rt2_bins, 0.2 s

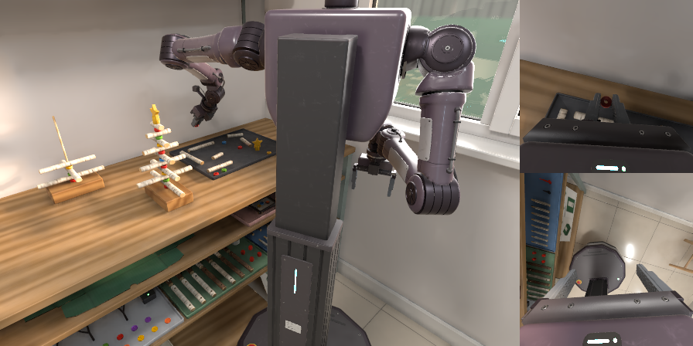R 307 -105 23, 0 0 -100, 0 -100 0, 110. L 416 706 119, 15 65 -74, 98 -21 0, 21. Base. Camera -751 -184 611, 80 39 -47, 43 -90 -1

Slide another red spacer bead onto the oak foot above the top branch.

0 128 128 128 128 128 128 0 97 142 146 128 129 148 255 128 128 128
